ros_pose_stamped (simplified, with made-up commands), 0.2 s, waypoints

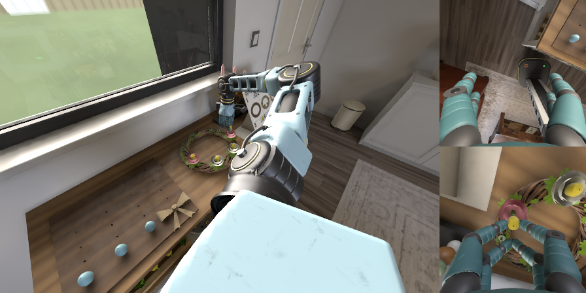R 294 -659 105, 0 0 -100, -7 100 0, 15, tips 18 -14 131, 19 17 131, -19 4 131, -19 -7 131. L 345 305 283, 0 0 -100, 0 -100 0, 112, tips 19 66 131, 19 -66 131, -19 -66 131, -19 66 131. Base. Head -67 45. Camera 83 -76 581, 27 -65 -71, -92 -39 0
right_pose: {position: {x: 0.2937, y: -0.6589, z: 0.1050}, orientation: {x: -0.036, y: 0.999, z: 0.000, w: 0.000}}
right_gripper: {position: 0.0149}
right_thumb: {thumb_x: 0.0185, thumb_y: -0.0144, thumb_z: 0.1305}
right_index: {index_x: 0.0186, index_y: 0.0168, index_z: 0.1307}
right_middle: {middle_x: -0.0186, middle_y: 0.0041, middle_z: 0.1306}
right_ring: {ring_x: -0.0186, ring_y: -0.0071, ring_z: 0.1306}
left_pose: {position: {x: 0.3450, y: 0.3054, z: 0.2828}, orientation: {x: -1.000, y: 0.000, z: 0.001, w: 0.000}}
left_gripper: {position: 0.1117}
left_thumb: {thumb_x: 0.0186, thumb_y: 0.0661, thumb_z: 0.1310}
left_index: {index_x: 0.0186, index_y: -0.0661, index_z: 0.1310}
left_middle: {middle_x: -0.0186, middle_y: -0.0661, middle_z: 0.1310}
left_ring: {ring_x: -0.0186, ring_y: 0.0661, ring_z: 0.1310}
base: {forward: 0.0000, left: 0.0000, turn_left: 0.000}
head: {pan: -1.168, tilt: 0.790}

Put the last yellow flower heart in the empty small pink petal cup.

right_pose: {position: {x: 0.2887, y: -0.6597, z: 0.0875}, orientation: {x: -0.038, y: 0.999, z: -0.001, w: 0.001}}
right_gripper: {position: 0.0009}
right_thumb: {thumb_x: 0.0185, thumb_y: -0.0064, thumb_z: 0.1278}
right_index: {index_x: 0.0186, index_y: 0.0040, index_z: 0.1261}
right_middle: {middle_x: -0.0186, middle_y: -0.0088, middle_z: 0.1242}
right_ring: {ring_x: -0.0186, ring_y: 0.0032, ring_z: 0.1256}
left_pose: {position: {x: 0.3453, y: 0.3058, z: 0.2826}, orientation: {x: -1.000, y: 0.000, z: 0.000, w: 0.000}}
head: {pan: -1.165, tilt: 0.789}
